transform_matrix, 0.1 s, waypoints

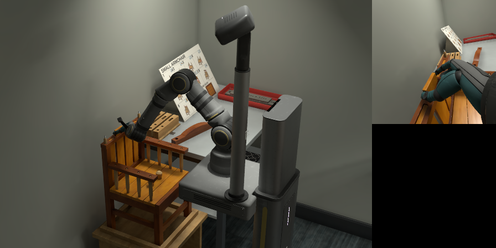R 606 -36 487, 88 0 -48, 0 -100 0, 32, tips 12 9 104, 12 70 105, 5 38 53. Base. Camera -811 1866 1782, 43 -77 -47, -87 -49 0
matrix: 0.481 0.000 0.877 0.606 -0.003 -1.000 0.002 -0.036 0.877 -0.004 -0.481 0.487; gripper: 0.032; thumb: 0.012 0.009 0.104; index: 0.012 0.070 0.105; middle: 0.005 0.038 0.053
base: 0.000 0.000 0.000

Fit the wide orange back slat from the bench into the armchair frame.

matrix: 0.477 0.000 0.879 0.606 0.003 -1.000 -0.002 -0.036 0.879 0.003 -0.477 0.484; gripper: 0.017; thumb: 0.013 0.027 0.101; index: 0.014 0.052 0.103
